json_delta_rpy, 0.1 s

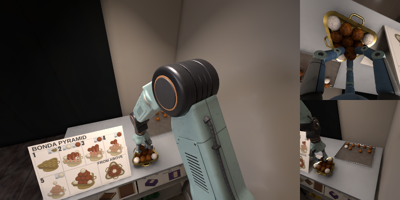R 418 36 100, 0 -1 -100, 35 94 -1, 28, tips 0 -22 146, 19 11 146, -19 10 146. Base. Camera 49 170 739, 72 -37 -59, -46 -89 0

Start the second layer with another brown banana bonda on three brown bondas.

{"arm": {"position": {"x": -0.1, "y": 0.7, "z": -3.7}, "grip": 0.10}}
